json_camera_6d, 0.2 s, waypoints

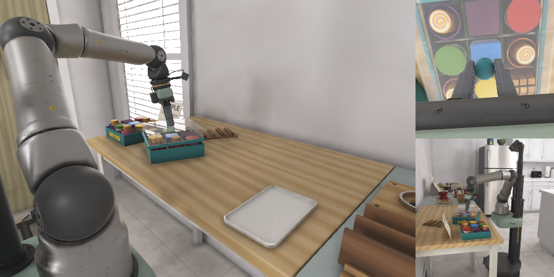R -135 -61 906, 18 93 33, 33 26 -91, 25. Base. Camera 339, -1 -95 -31
{"arm": {"position": [-0.135, -0.061, 0.906], "rotation": [0.926, -0.272, 0.264, 0.334, 0.258, -0.906], "gripper": 0.025}, "base": [0.000, 0.000, 0.000]}

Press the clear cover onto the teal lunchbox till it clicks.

{"arm": {"position": [-0.135, -0.057, 0.907], "rotation": [0.925, -0.272, 0.264, 0.334, 0.258, -0.906], "gripper": 0.000}, "base": [0.000, 0.000, 0.000]}
